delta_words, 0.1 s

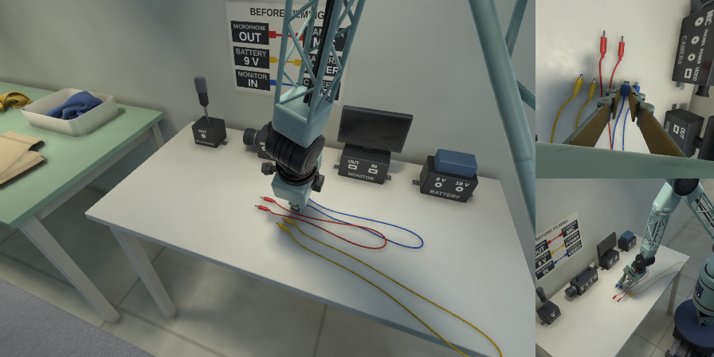R 81 600 585, 11 89 44, 39 -44 81, 22. Base. Camera 631, -2 66 75, 100 3 0

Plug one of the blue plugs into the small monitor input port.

R right 2 down 1 away 1 tipnear 3 tipleft 1
